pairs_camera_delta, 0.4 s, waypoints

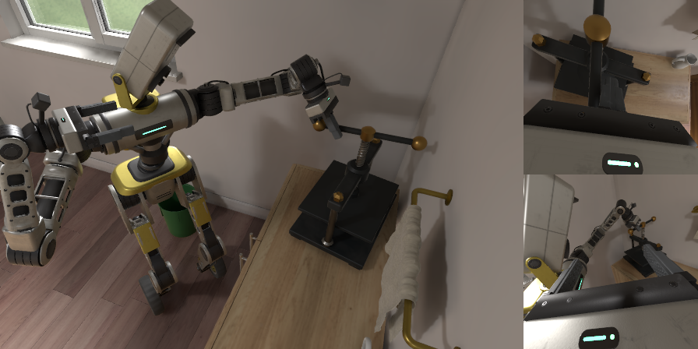R -318 -127 746, 82 -33 48, 57 56 -60, 110. L 218 -117 965, 51 79 34, -45 58 -68, 0. Camera 1731, 1 -74 -68

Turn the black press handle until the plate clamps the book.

R: position x=+0 y=+0 z=+0 rotation rx=+0.0 ry=+0.1 rz=+0.0 | L: position x=+61 y=-49 z=+60 rotation rx=+0.5 ry=-0.7 rz=+0.3
